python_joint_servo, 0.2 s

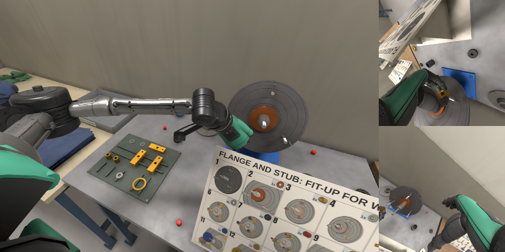R joints 126 35 -72 80 -95 106 -136, 473 -151 594, 0 0 -100, 100 0 0, 96, tips 15 -12 123, 21 106 124, 4 106 125, -13 107 122, -28 104 102. L joints 74 51 -81 121 54 -56 -67, 500 79 200, 87 6 -48, 27 76 59, 13, tips 16 -32 124, 23 -60 125, 5 -60 125, -10 -43 55, -22 -42 51. Torso joints 361. Base. Head 26 39. Camera 89 37 562, 68 33 -65, 43 -90 -1
right.servo_j([2.197, 0.610, -1.254, 1.399, -1.661, 1.850, -2.370])
right.gripper.move(0.096)
right.move_thumb(0.015, -0.012, 0.123)
right.move_index(0.021, 0.106, 0.124)
right.move_middle(0.004, 0.106, 0.125)
right.move_ring(-0.013, 0.107, 0.122)
right.move_little(-0.028, 0.104, 0.102)
left.servo_j([1.294, 0.898, -1.408, 2.105, 0.941, -0.977, -1.176])
left.gripper.move(0.013)
left.move_thumb(0.016, -0.032, 0.124)
left.move_index(0.023, -0.060, 0.125)
left.move_middle(0.005, -0.060, 0.125)
left.move_ring(-0.010, -0.043, 0.055)
left.move_little(-0.022, -0.042, 0.051)
torso.move(0.361)
base.move(0.000, 0.000, 0.000)
head.move(0.447, 0.684)

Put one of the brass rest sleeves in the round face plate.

left.servo_j([1.292, 0.886, -1.410, 2.073, 0.946, -0.962, -1.200])
left.gripper.move(0.000)
left.move_thumb(0.017, -0.056, 0.115)
left.move_index(0.022, -0.047, 0.121)
left.move_middle(0.005, -0.048, 0.120)
left.move_ring(-0.010, -0.044, 0.055)
left.move_little(-0.021, -0.041, 0.051)
